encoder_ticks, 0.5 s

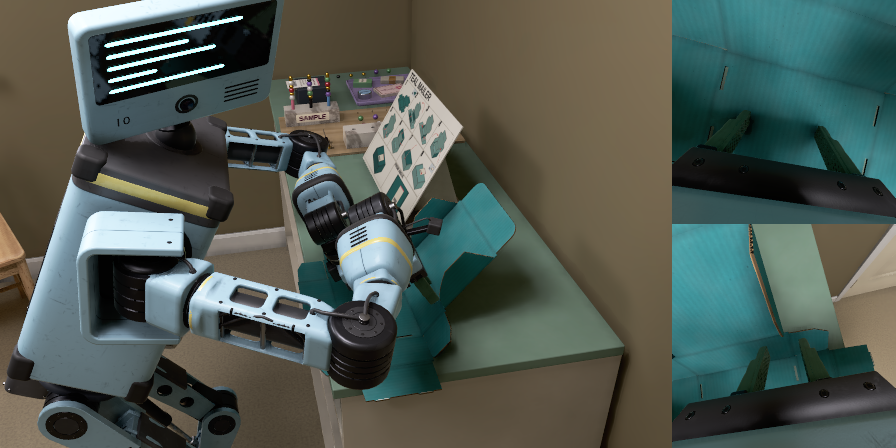R joints 108 32 -82 113 52 -89 79, 551 -108 111, 51 0 -86, -1 -100 0, 42. L joints 100 18 -91 113 49 -93 95, 457 20 18, 38 1 -92, 2 -100 0, 90. Torso joints 387. Base. Camera 232 -1115 918, 12 84 -53, 98 -17 -5
3272,2413,1113,3329,2644,1030,2944,42,3184,2255,1016,3337,2602,987,3130,90,387,0,0,2048

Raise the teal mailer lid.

3297,2457,1129,3484,2713,969,2945,90,3188,2262,1032,3315,2646,997,3094,102,387,0,0,2048
